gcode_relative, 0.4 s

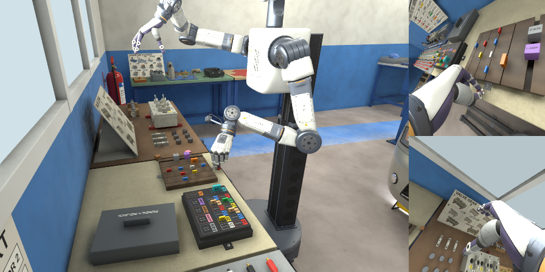R 595 -63 1261, 0 0 -100, 100 0 0, 96, tips 15 -12 123, 21 106 124, 4 106 125, -13 107 122, -28 104 102. L 352 229 819, 0 0 -100, -62 -79 0, 0, tips 15 -37 124, 16 -54 125, 7 -44 64, -10 -41 57, -21 -41 51. Base. Camera 579 1133 1352, -17 -90 -39, -98 19 0

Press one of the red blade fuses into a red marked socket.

T2 G91 G1 X0.4 Y6.0 Z26.5
T2 M100 (middle) 0.1 -1.1 -0.5
T2 M100 (ring) -0.9 -0.9 -0.6
